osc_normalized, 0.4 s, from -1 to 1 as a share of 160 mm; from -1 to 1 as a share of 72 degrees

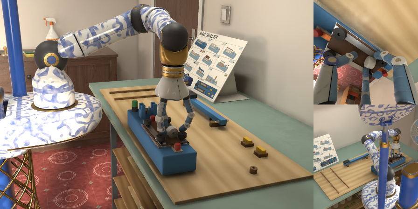R 350 -375 103, -1 1 -100, 10 -100 -1, 47, tips 0 -32 147, 27 16 147, -27 15 147. Base. Camera 12 -1195 470, 32 89 -32, 94 -33 2

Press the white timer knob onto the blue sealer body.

[0.001, 0.000, -0.003, 0.000, 0.000, 0.000, 0.49, 0.000, 0.035, 0.002, -0.023, -0.012, 0.001, 0.035, -0.020, 0.001, 0.000, 0.000, 0.000]
